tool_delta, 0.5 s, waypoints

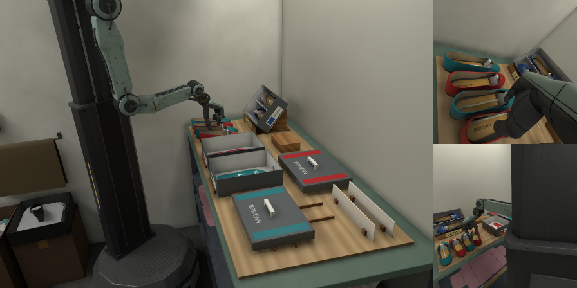R -62 667 1727, 4 100 -3, 65 0 76, 31, tips 19 21 149, 20 90 150, 7 52 90, -13 48 80. Base. Camera 767, -3 41 91, 100 7 0

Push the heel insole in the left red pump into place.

R489496505502503563501t500500500i500500500m500500499r500500500 B500500500
